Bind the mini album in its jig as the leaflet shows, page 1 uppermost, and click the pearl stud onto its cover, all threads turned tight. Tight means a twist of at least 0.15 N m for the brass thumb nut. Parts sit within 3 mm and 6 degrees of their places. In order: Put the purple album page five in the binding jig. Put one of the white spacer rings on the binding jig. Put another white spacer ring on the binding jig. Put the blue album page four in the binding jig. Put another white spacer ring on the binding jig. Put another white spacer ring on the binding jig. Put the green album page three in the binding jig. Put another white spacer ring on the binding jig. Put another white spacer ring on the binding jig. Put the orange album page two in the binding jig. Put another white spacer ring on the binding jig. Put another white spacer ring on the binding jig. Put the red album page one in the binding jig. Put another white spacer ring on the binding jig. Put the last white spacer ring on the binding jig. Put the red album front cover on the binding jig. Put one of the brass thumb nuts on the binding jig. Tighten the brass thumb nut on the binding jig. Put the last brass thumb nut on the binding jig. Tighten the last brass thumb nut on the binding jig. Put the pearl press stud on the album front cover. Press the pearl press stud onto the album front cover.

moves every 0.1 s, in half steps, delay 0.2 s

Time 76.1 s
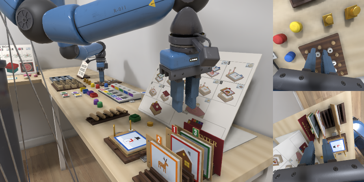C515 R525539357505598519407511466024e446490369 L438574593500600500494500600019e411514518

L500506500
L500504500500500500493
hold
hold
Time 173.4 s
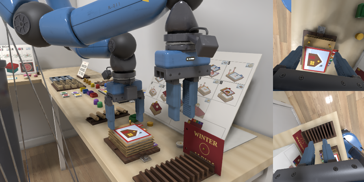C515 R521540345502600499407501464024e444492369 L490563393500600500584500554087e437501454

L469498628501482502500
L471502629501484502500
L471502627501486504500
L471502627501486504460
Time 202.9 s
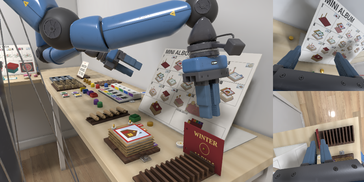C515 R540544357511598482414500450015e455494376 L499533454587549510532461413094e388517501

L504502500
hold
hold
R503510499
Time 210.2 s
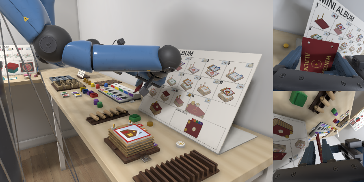C515 R503546444467552579411455493024e443503388 L507537456589546507526465410089e390517497

R501498498 L499500502
R504492491 L496504509
R509486478 L491512516497498501500
R518478451496504500500 L487518514488488508500
R527476427489508500500 L485524505479476515500
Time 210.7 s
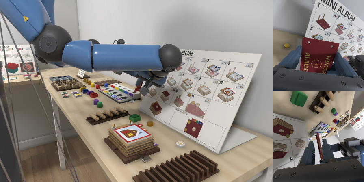C515 R503545442467552579411455493024e444503388 L507538457588546507526465410089e390517498

R533494401482512497500 L486524472472468521500
R537516383476514496500 L486524440468464524500
R537526377471516496500 L488522421468464524500
R538526375471518496500 L488520415468464524500
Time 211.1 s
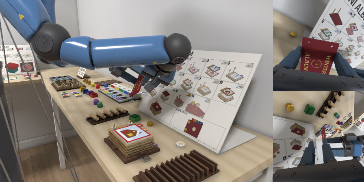C515 R510542424474560575410456504024e445502383 L504543455580558514547454425089e392517496

R536526374471518496500 L488520417468462524500
R535526376471516496500 L485520418468462524500
R533526381472516499500 L484520419470462524500
R532524390475516498500 L485520422472462525500
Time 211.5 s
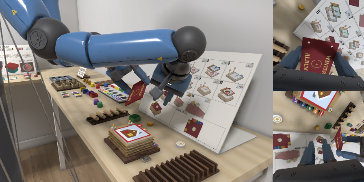C515 R518548396485576563411461525024e448500374 L501548436563575519573450454089e407518483

R524518417479512498500 L486520420472462525500
R516512448486506498500 L485520418474460526500
R508504477 L485518418476458527500
R500500494 L484516415474458526500
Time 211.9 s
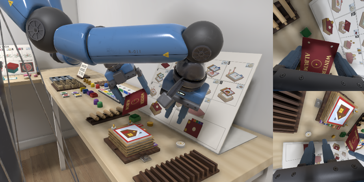C515 R524553375491585551414467540024e452495367 L497553418542589518591459489089e419513469

L485516413475460524500
L485516413476460525500
R499500502 L486518425478460526500
L488520441481462525500
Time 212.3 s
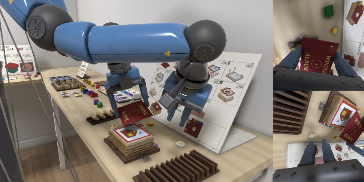C515 R524553373492586550414468541024e453494366 L494557399519598511595479525089e430505455

L492518466486472518500
L497512486491482511500
hold
L500500500498498499500
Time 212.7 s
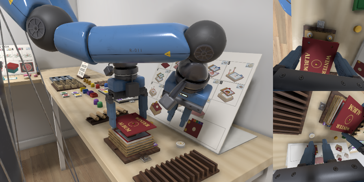C515 R524553373492586550414468541024e453494366 L492561388501600502587498550089e438498447

hold
L498500499500500500500
hold
L500498500
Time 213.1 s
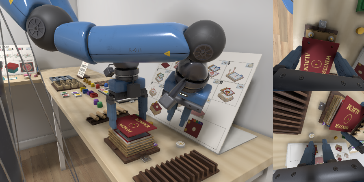C515 R524553373492586550414468541024e453494366 L492561388500600500586500552089e439497447

L498502506
L493506512
L492510514
L493512512
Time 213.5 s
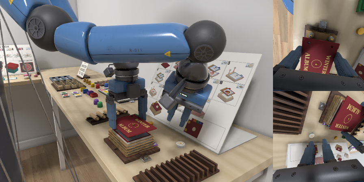C515 R524553373492586550414468541024e453494366 L491562388500600500586500552089e439498447

L494510508
L497508503
L500508500
L500508500
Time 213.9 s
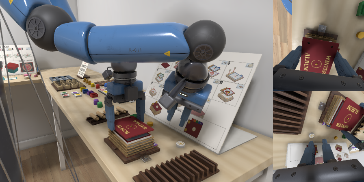C515 R524553373492586550414468541024e453494366 L490564390500600500586500552089e437500450

L500510500
L499514502
L499510502
hold
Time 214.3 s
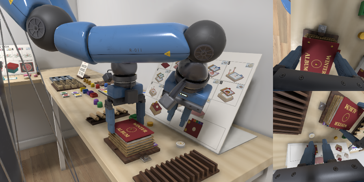C515 R524553373492586550414468541024e453494366 L490567390500600500586500552089e437500449

L498500499
hold
hold
L500500500500500500510
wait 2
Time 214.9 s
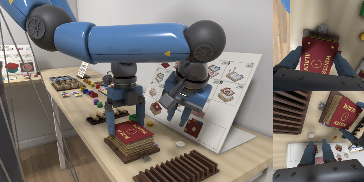C515 R524553373492586550414468541024e453494366 L490567390500600500586500552089e437500449

hold
L500492500
L500480500
L502470505500490500500
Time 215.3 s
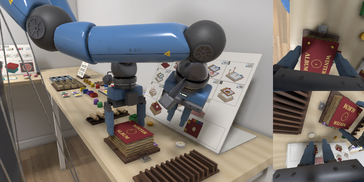C515 R524553373492586550414468541024e453494366 L490567390500600500586500552094e437500449

L507464514500470500500
L515470526500454500500
L525486539500446500500
L530500547500444500460
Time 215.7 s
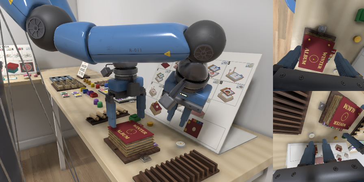C515 R524553373492586550414468541024e453494366 L491561392500600500577500564094e437500451

L530504547500444500460
L529506545500444500460
L528506542500444500500
L527506540500444500500
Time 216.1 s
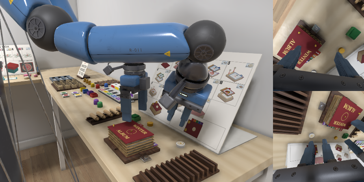C515 R524553373492586550414468541024e453494366 L498561402500600500543500591094e438502455

L526506541500444500460
L527508544500444500470
L530508547501442498500
L528516547501444498500
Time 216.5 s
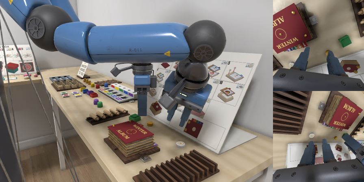C515 R524553373492586550414468541024e453494366 L504562412500600499500501600042e440503460

L523528538500448500500
L516534524500458500500
L507530509500474500500
L501520503500488500500
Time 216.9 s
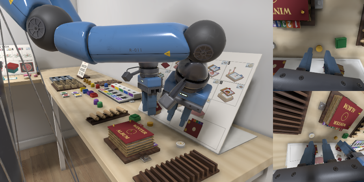C515 R524553373492586550414468541024e453494366 L510567421500600500460500592034e442504463

L500508500
hold
hold
hold
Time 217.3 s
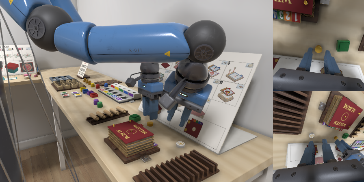C515 R524553373492586550414468541024e453494366 L510571421500600500452500588034e443503464

hold
hold
L501500498
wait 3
L499508502
L497518501
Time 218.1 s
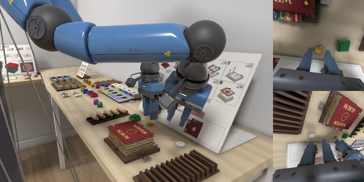C515 R524553373492586550414468541024e453494366 L510571421500600500452500588034e443503464

L498522499
L500522500
L500520500
L500516500
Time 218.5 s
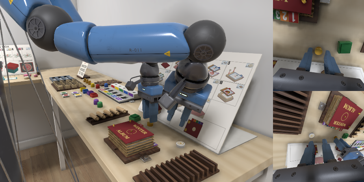C515 R524553373492586550414468541024e453494366 L510574421500600500452500588034e443503463

L500510500
L500506500500500500479
hold
hold
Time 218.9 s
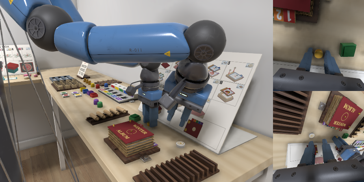C515 R524553373492586550414468541024e453494366 L510578421500600500452500588034e444502463

hold
hold
hold
hold
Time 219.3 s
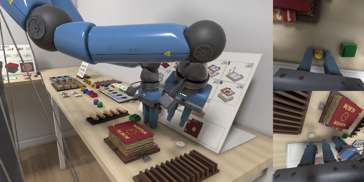C515 R524553373492586550414468541024e453494366 L510578421500600500452500588026e444502463

hold
L499498502
L499486502
L498470499500498500500
L494440493500484500500
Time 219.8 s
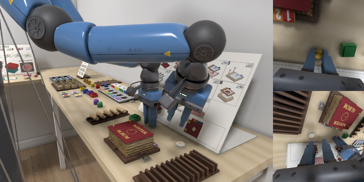C515 R524553373492586550414468541024e453494366 L510578421500600500452500588021e444502463

L486418487500466500500
L469430476502452501500
L457458464502446501500
L452478460500444500500
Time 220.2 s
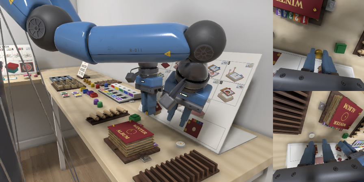C515 R524553373492586550414468541024e453494366 L508564419500600499437501578021e442504464

L454490461500442500500
L457496464500442500500
L458494465500444500500
L458494465499444502500
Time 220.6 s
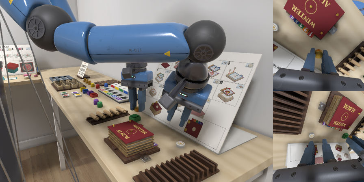C515 R524553373492586550414468541024e453494366 L498560411500600500410500544021e436506461

L458494465499444502500
L455494463500442500500
L452496460500442500500
L457500464498446499500
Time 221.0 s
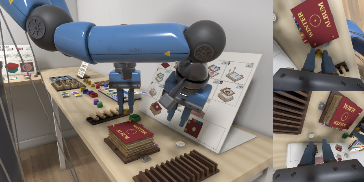C515 R524553373492586550414468541024e453494366 L489559403500600500400500502021e433506459

L465506470498450499500
L477510482500462500500
L492510492500476500500
L499506497500488500500
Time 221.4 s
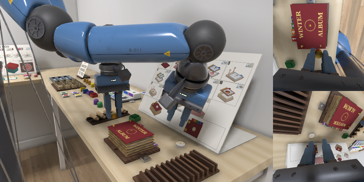C515 R524553373492586550414468541024e453494366 L480559395500600500407500463021e429507457

hold
hold
hold
L502502494
L505506489
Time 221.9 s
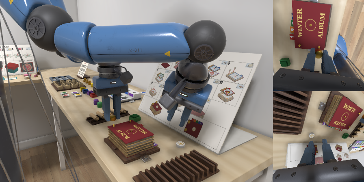C515 R524553373492586550414468541024e453494366 L479561395500600500410500456021e428507456

L505508489
L506508492
L504506495
L500506500
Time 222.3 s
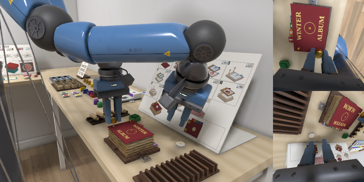C515 R524553373492586550414468541024e453494366 L480562393500600500410500456021e429506455

L499506502
L500506500
L500506500
L500504500
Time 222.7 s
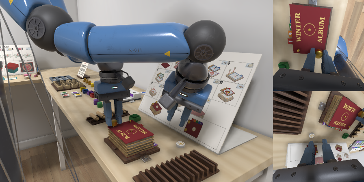C515 R524553373492586550414468541024e453494366 L480564393500600500410500456021e430505454

hold
hold
L498500499500546500500
L498500499500594500500
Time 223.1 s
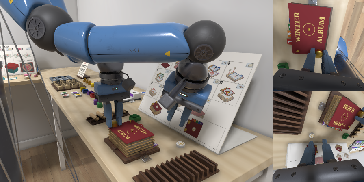C515 R524553373492586550414468541024e453494366 L481565393500600500410500456021e430505454

L498500499500608500500
L500500500500608500500
L499500502500608500500
L499500502500608500500
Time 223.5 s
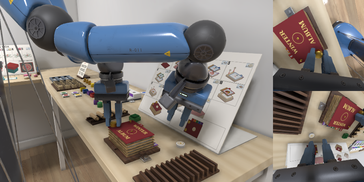C515 R524553373492586550414468541024e453494366 L480565393500600500402500521021e430505454

L500500500500608500500
L498500499500610500500
L498500499500610500500
L500500500500610500500
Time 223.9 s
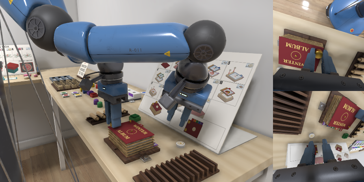C515 R524553373492586550414468541024e453494366 L480565393500600500449500586021e430505454

L500500500500610500500
L500500500500608500500
L500500500500608500500
L500500500500610500500
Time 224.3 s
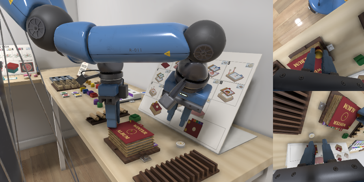C515 R524553373492586550414468541024e453494366 L480565393500600500530500595021e430505454

L500500500500610500500
L500500500500608500500
L500500500500608500500
L500500500500610500500
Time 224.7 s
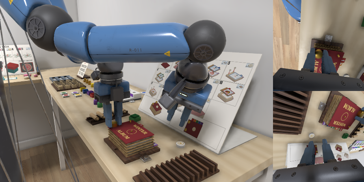C515 R524553373492586550414468541024e453494366 L480565393500600500591500541021e430505454

L500500500500610500500
L500500500500608500500
L500500500500608500500
L500500500500610500500
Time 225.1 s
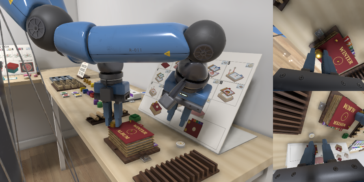C515 R524553373492586550414468541024e453494366 L480565393500600500592500460021e430505454

L500500500500610500500
L500500500500610500500
L500500500500608500500
L500500500500608500500
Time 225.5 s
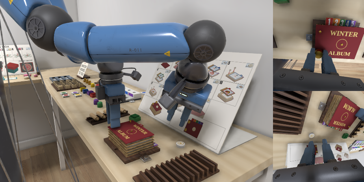C515 R524553373492586550414468541024e453494366 L480565393500600500531500405021e430505454

L500500500500610500500
L500500500500602500500
L500500500500562500500
L500500500500522500500
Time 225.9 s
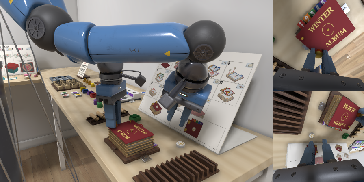C515 R524553373492586550414468541024e453494366 L480565393500600500451500413021e430505454

hold
hold
L500500500500500500510
L500500500500500500508
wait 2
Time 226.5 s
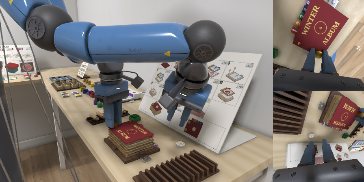C515 R524553373492586550414468541024e453494366 L480565393500600500436500423021e430505454

L500500500500492500500
L500500500500452500500
L499500502500412500500
L499500502500394500500
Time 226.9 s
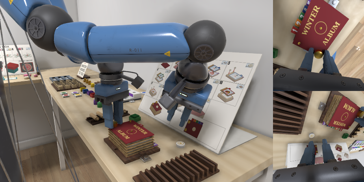C515 R524553373492586550414468541024e453494366 L480565392500600500438500422029e430505454

L498498499500390500500
L498498499500390500500
L500500500500390500500
L500500500500390500500
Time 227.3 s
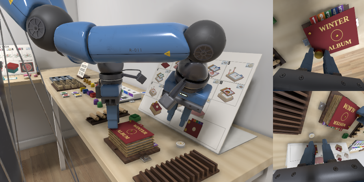C515 R524553373492586550414468541024e453494366 L480565393500600500508500400029e430506455

L500498500500390500500
L500498500500392500500
L499500502500390500500
L499500502500390500500
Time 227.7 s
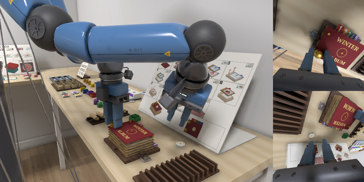C515 R524553373492586550414468541024e453494366 L480565393500600500580500440029e430506455

L500500500500390500500
L500500500500390500500
L500498500500390500500
L500498500500390500500
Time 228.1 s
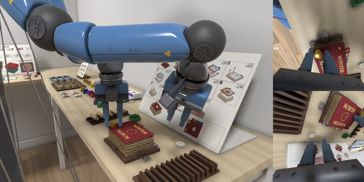C515 R524553373492586550414468541024e453494366 L480565393500600500598500520029e430506455

L500500500500392500500
L498500499500392500500
L498498499500390500500
L500498500500390500500
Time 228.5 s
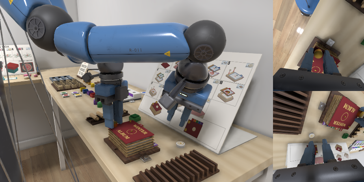C515 R524553373492586550414468541024e453494366 L480565393500600500551500586029e430505454

L500500500500390500500
L499500502500390500500
L499500502498390499500
L500500500498390499500
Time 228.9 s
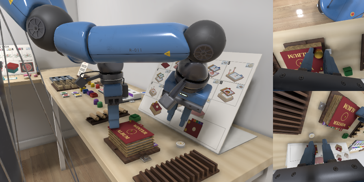C515 R524553373492586550414468541024e453494366 L480565392500600500470500595029e430505454

L500500500500390500500
L500498500500392500500
L500498500500390500500
L500500500500390500500
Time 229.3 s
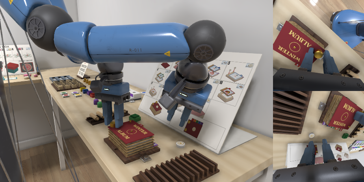C515 R524553373492586550414468541024e453494366 L480565393500600500409500541029e430505454

L500500500500398500483
L498500499500436500500
hold
hold
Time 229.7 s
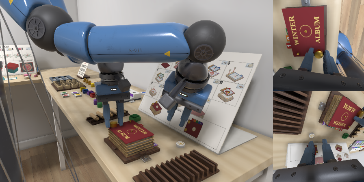C515 R524553373492586550414468541024e453494366 L481565393500600500408500461029e430505454

L499498502500508500500
L499500502500546500500
L500500500500588500500
L500500500500606500500
